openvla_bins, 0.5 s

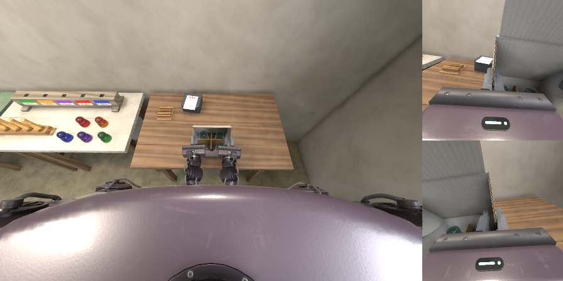R 93 -25 737, 6 -88 48, 100 7 0, 16. L -86 -32 733, -3 -89 46, 100 -5 -1, 2. Base. Head 0 62. Camera 770, 0 -47 -88

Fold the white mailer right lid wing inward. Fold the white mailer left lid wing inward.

127 158 111 126 128 122 130 128 128 128 128 128 128 0 128 128 128 128 128
